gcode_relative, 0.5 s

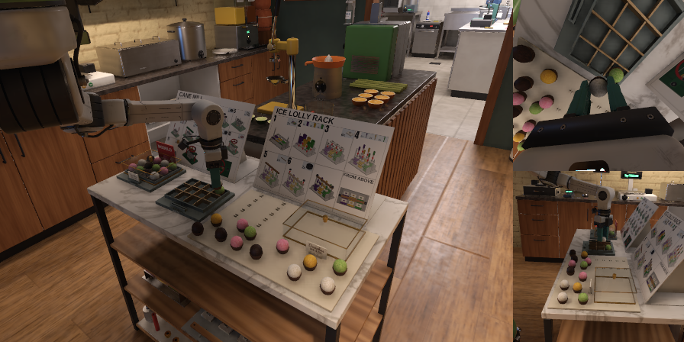R 759 269 914, 0 0 -100, 49 87 0, 32. Base. Camera 279 -555 1450, 55 69 -47, 77 -64 -4

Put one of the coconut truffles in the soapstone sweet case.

G91 G1 X12.5 Y64.4 Z-10.9 A0.0 B0.0 C0.0 S30.2
